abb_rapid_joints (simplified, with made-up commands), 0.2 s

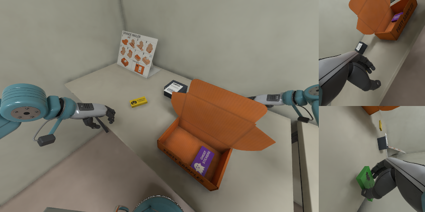R joints 55 46 -11 57 79 -74 -101, 633 -478 70, 49 -16 -86, 30 95 -1, 47, tips 15 14 124, 21 76 125, 4 76 125. L joints 25 70 -10 140 72 -69 -1, 407 254 134, 13 9 -99, -63 78 -1, 34, tips 15 -22 124, 21 -72 125, 4 -72 125. Torso joints 228. Base. Head 5 47. Camera 181 7 501, 68 6 -73, 9 -100 0
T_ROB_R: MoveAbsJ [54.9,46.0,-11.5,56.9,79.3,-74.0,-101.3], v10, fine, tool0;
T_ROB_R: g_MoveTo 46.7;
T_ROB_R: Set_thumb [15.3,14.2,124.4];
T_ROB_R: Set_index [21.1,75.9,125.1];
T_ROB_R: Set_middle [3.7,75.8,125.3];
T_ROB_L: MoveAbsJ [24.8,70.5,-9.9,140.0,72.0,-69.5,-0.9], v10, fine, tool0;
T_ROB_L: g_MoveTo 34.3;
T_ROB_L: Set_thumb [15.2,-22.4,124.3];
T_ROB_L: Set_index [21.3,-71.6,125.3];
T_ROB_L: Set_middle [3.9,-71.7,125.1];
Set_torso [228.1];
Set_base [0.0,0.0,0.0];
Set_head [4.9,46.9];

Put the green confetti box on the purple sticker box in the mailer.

T_ROB_R: MoveAbsJ [50.3,49.3,-9.5,69.7,80.0,-75.4,-91.3], v300, fine, tool0;
T_ROB_R: g_MoveTo 31.8;
T_ROB_R: Set_thumb [16.1,25.3,122.7];
T_ROB_R: Set_index [20.9,68.3,124.1];
T_ROB_R: Set_middle [3.9,71.0,124.3];
T_ROB_L: MoveAbsJ [24.9,70.4,-10.0,140.0,72.0,-69.6,-0.9], v10, fine, tool0;
T_ROB_L: Set_thumb [14.5,-21.8,124.2];
T_ROB_L: Set_index [21.4,-72.0,125.3];
T_ROB_L: Set_middle [3.8,-72.5,125.1];
Set_base [-0.2,-0.2,0.0];
